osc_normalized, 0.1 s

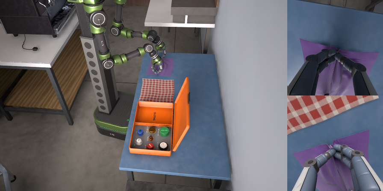R 419 7 18, 0 1 -100, -100 5 0, 0, tips 0 -7 145, 12 4 146, -12 4 147. L 388 212 18, 0 0 -100, 97 25 0, 0, tips 0 7 146, 12 -6 147, -12 -6 147. Base. Camera 916 -1533 1334, -27 66 -70, 94 34 -5

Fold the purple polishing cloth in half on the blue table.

[0.004, 0.000, 0.074, 0.000, 0.000, 0.000, 1.00, 0.000, 0.000, 0.000, 0.000, 0.000, 0.000, 0.000, 0.000, 0.000, 0.001, 0.000, 0.072, 0.000, 0.000, 0.000, 1.00, 0.000, 0.000, 0.000, 0.000, 0.000, 0.000, 0.000, 0.000, 0.000, 0.000, 0.000, 0.000]
